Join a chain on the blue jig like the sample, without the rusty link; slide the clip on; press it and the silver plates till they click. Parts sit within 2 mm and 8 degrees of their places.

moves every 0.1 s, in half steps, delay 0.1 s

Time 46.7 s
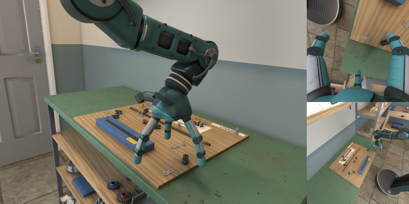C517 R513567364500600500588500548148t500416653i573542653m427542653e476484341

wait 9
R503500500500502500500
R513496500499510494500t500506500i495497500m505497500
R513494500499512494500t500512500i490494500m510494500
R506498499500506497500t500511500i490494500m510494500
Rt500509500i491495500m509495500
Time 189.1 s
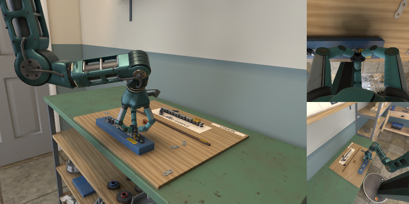C517 R488578412500600500517500401022t500480636i516510636m483510636e425522390

R500516500i496497497m503497499
R500516500
R500516500
R500516500i496497497m503497498
Ri496497497m503497498
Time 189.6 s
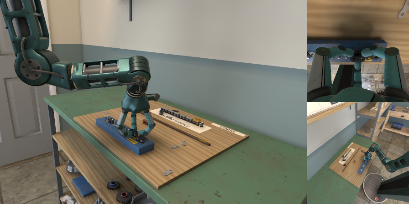C517 R488582412500600500517500401022t500480636i516509636m483510636e425522390

R500502500i497497498m503497499
Rt500501500i499499500m501499500
Rt500499500i501500500m499500500
Rt500498500i501501500m499501500
Rt500497500i502501500m498501500
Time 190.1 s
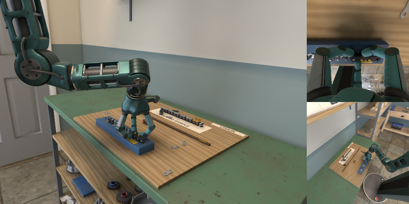C517 R488583412500600500517500401024t500480636i517510637m482510637e425522390

hold
Rt500499500
Ri501501499
Rm500500499
Ri501501500
Rt500500501
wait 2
R500478500
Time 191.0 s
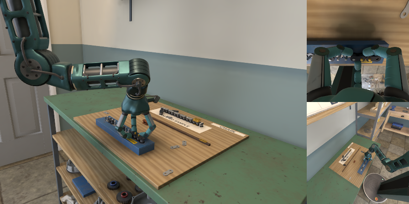C517 R488583412500600500517500401028t500477637i520511636m481511636e425522390

R499458504t500499500i501501500m499501500
R502456527500488500500
R507464553500474500500
R512468583500464500500
R512470605500456500500
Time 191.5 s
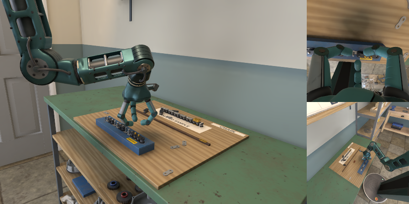C517 R489573420500600500529500404031t500477637i521512636m480512636e428522391

R514468617502454501500
R514466617502456501500
R514466617502458501500
R512466615502460501500
R514466614502462501500
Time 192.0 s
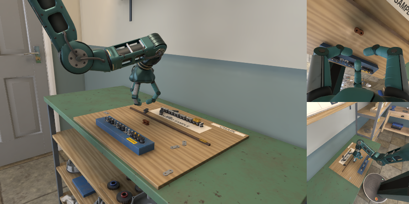C517 R492564451500600499566499425031t500476637i521512636m479512636e445516404

R514466614503466500500
R514466614503468500500
R513468608500470500500
R512472593500476500500
R510478576503482500500
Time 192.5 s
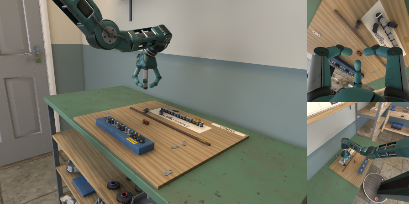C517 R495556482500600499586500449031t500476637i521512636m479512636e460500427

R505484552503486500500
R502490530500492500500
R502496514500496500500
hold
hold
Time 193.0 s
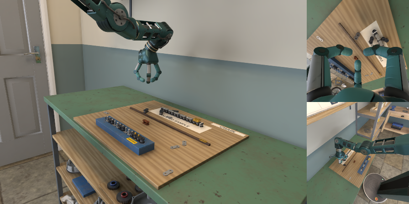C517 R496553492500600500590500457031t500476637i521512636m479512636e466486439

hold
R500502500
R500514500e500516497
R500528500e498532499
R500542497e498544499
R500550500e500542500
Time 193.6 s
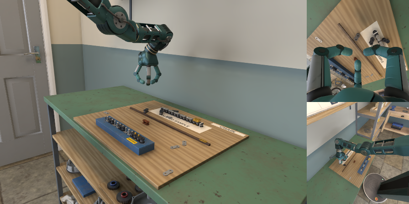C517 R496556492500600500590500457031t500476637i521512636m479512636e466490439

R500554500e502540501
R502548501e502540501
R502540501e500544500
R500542500e498546499
R500544500e498546499
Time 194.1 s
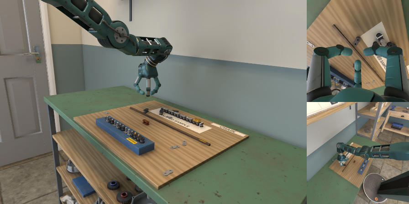C517 R496569492500600500590500457031t500476637i521512636m479512636e466501439

R500542500e498544499
R500542500e498542499
R500538500e498544499
R500524500e498542499
R500510500
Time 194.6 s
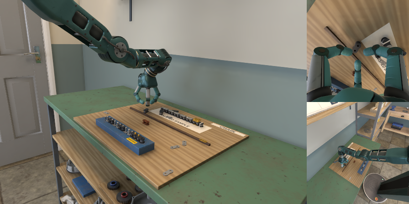C517 R496581492500600500590500457031t500476637i521512636m479512636e466513439

hold
hold
hold
hold
R500510500
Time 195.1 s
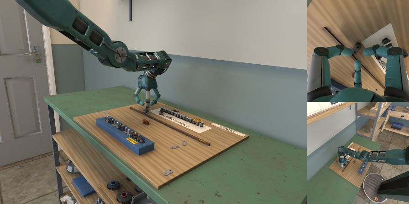C517 R496582492500600500590500457031t500476637i521512636m479512636e466516438

R498520499500498500500
R500522497
R500518500
R500514500
R500510500
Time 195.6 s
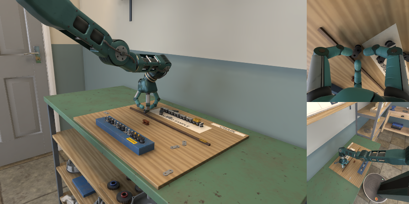C517 R496587492500600500591500458031t500476637i521512636m479512636e466515439

hold
R500502500
Rt500503500i498499500m502499500
Rt500506500i496498500m504498500
hold
Rt500504500i496498500m504498500
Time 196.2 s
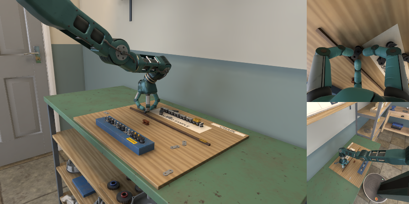C517 R496588492500600500591500458023t500481637i518510637m482510636e467514439

Rt500501500i498499500m504498500
Rt500500498i497499498m502499498
Rt500502497i495497496m504497496
hold
Rt500503499i495497497m504497498
hold
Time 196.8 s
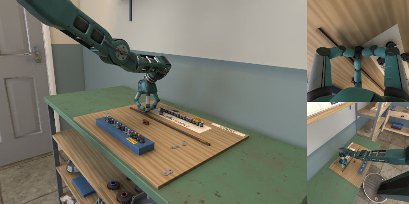C517 R496588492500600500591500458022t500481636i517510636m483510636e467514439

hold
R500492500
R500478500
R499452494500504500500
R497434485500512500500
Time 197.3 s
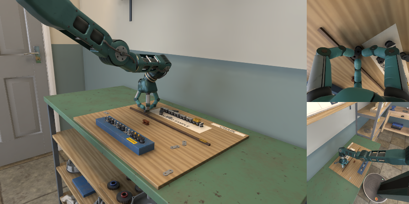C517 R496584492500600500590500457022t500481636i517510636m483510636e465517438

R492448461500526500500
R486470439500540500500
R482482425499550502500
R478490410499562502500
R475500398500572500500
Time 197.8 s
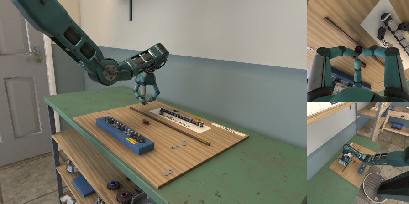C517 R493573478500600500571500430022t500481637i517510636m483510636e455536421

R474502392500578500500
R476500393499578502500
R477502399499576502500
R477502402499576502500
R479502403499578502500
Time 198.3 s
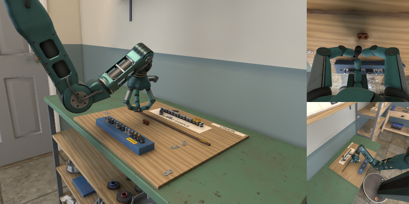C517 R487574452500600501513501401022t500481637i517510636m483510636e440548404

R479500406497576500500
R479500409498574499500i496496497m504497497
R481502417498570499500i496496497m504497497
R484502429497562500500i496496497m504496497
R489502446497548500500i496496497m504496497
